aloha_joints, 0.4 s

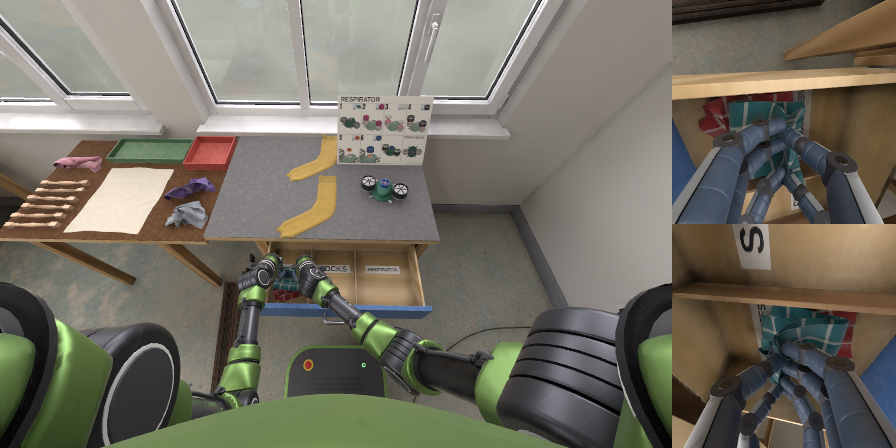R joints -47 6 70 -44 -30 -102, 463 160 674, 18 37 -91, -97 -6 -22, 0, tips 0 -6 145, 12 7 147, -12 5 148. L joints 7 -14 94 28 -31 148, 466 227 675, 20 -8 -98, 97 -14 21, 0, tips 0 5 145, 12 -6 146, -12 -3 147. Torso joints 609. Base. Head 0 57. Camera 102 1 1601, 54 0 -84, 0 -100 0
[0.121, -0.251, 1.637, 0.482, -0.548, 2.587, 0.00, 0.000, 0.005, 0.145, 0.012, -0.006, 0.146, -0.012, -0.003, 0.147, -0.824, 0.105, 1.223, -0.764, -0.518, -1.773, 0.00, 0.000, -0.006, 0.145, 0.012, 0.007, 0.147, -0.012, 0.005, 0.148, 0.609, 0.000, 0.000, 0.000, 0.002, 0.999]

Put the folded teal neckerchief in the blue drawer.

[0.123, -0.249, 1.627, 0.503, -0.538, 2.563, 0.00, 0.000, -0.021, 0.128, 0.012, 0.015, 0.135, -0.012, 0.020, 0.133, -0.826, 0.106, 1.214, -0.795, -0.510, -1.745, 0.00, 0.000, 0.007, 0.139, 0.012, -0.004, 0.142, -0.012, -0.008, 0.142, 0.609, 0.000, 0.000, 0.000, 0.002, 0.999]
